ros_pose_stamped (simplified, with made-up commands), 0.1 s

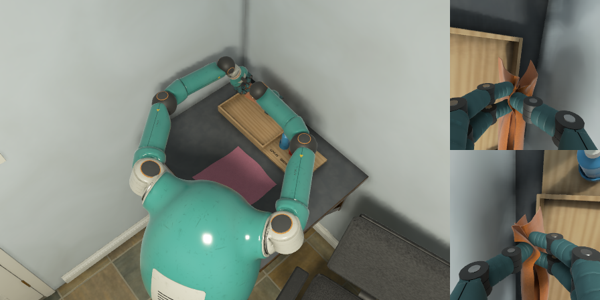R 682 -8 144, 48 -24 -85, -79 30 -53, 0, tips 0 0 143, 12 12 146, -12 13 145. L 753 160 144, 47 -23 -85, 80 -29 53, 0, tips 0 -7 141, 12 -21 145, -12 -20 146. Base. Camera -445 -296 1550, 50 24 -83, 41 -91 -2
right_pose: {position: {x: 0.6825, y: -0.0080, z: 0.1439}, orientation: {x: -0.541, y: 0.794, z: -0.243, w: 0.135}}
right_gripper: {position: 0.0000}
right_thumb: {thumb_x: 0.0000, thumb_y: -0.0001, thumb_z: 0.1433}
right_index: {index_x: 0.0115, index_y: 0.0122, index_z: 0.1463}
right_middle: {middle_x: -0.0115, middle_y: 0.0129, middle_z: 0.1454}
left_pose: {position: {x: 0.7526, y: 0.1605, z: 0.1444}, orientation: {x: 0.792, y: 0.544, z: 0.134, w: 0.240}}
left_gripper: {position: 0.0000}
left_thumb: {thumb_x: 0.0000, thumb_y: -0.0075, thumb_z: 0.1408}
left_index: {index_x: 0.0115, index_y: -0.0206, index_z: 0.1451}
left_middle: {middle_x: -0.0115, middle_y: -0.0203, middle_z: 0.1463}
base: {forward: 0.0000, left: 0.0000, turn_left: 0.000}

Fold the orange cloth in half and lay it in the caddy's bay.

right_pose: {position: {x: 0.7002, y: -0.0159, z: 0.1223}, orientation: {x: -0.535, y: 0.787, z: -0.268, w: 0.152}}
right_thumb: {thumb_x: 0.0000, thumb_y: 0.0160, thumb_z: 0.1335}
right_index: {index_x: 0.0115, index_y: -0.0037, index_z: 0.1395}
right_middle: {middle_x: -0.0115, middle_y: 0.0003, middle_z: 0.1402}
left_pose: {position: {x: 0.7698, y: 0.1534, z: 0.1228}, orientation: {x: 0.783, y: 0.542, z: 0.152, w: 0.265}}
left_gripper: {position: 0.0004}
left_thumb: {thumb_x: 0.0000, thumb_y: -0.0180, thumb_z: 0.1340}
left_index: {index_x: 0.0115, index_y: -0.0098, index_z: 0.1412}
left_middle: {middle_x: -0.0115, middle_y: -0.0059, middle_z: 0.1408}
base: {forward: 0.0000, left: -0.0001, turn_left: 0.000}
